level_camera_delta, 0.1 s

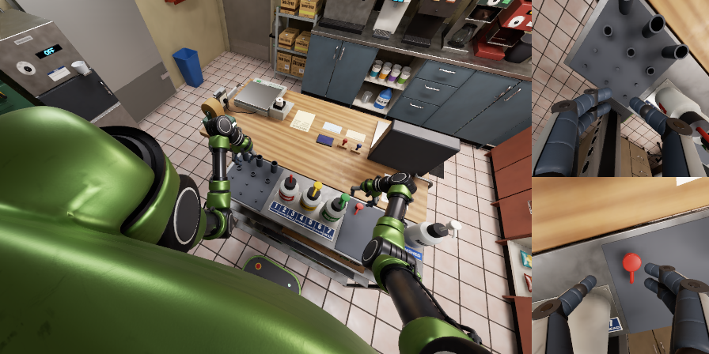R 486 842 364, 3 100 -3, 81 -4 -59, 67, tips 0 -43 145, 12 41 147, -12 41 147. L -101 688 491, 0 100 0, 99 0 13, 24, tips 0 22 145, 12 -19 147, -12 -21 147. Base. Camera 933, 0 86 51, 100 0 0

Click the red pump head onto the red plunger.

R519519485499500499500t500500500i500501500 L500500500500500500501i500500500m500500500 B500500500
